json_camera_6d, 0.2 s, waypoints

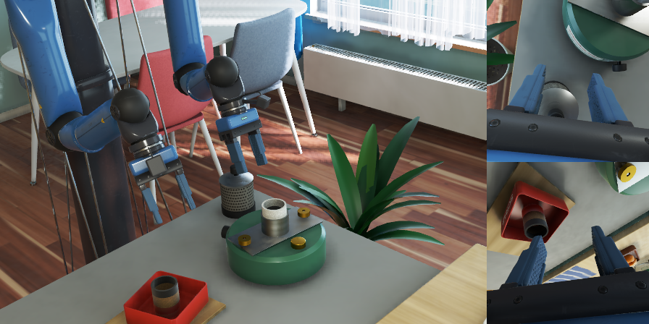R -137 97 1451, 39 92 5, 91 -39 16, 60. L 19 5 1697, 30 95 10, -71 29 -65, 56. Base. Camera 912, -7 -89 -45
{"right": {"position": [-0.137, 0.097, 1.451], "rotation": [-0.167, 0.017, 0.986, 0.907, -0.389, 0.160], "gripper": 0.060}, "left": {"position": [0.019, 0.005, 1.697], "rotation": [0.640, -0.129, -0.758, -0.706, 0.292, -0.646], "gripper": 0.056}, "base": [0.000, 0.000, 0.000]}

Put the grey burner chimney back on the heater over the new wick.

{"right": {"position": [-0.177, 0.086, 1.434], "rotation": [-0.051, 0.130, 0.990, 0.904, -0.415, 0.101], "gripper": 0.060}, "left": {"position": [-0.036, -0.034, 1.748], "rotation": [0.478, -0.301, -0.825, -0.764, 0.320, -0.560], "gripper": 0.056}, "base": [0.000, 0.000, 0.000]}
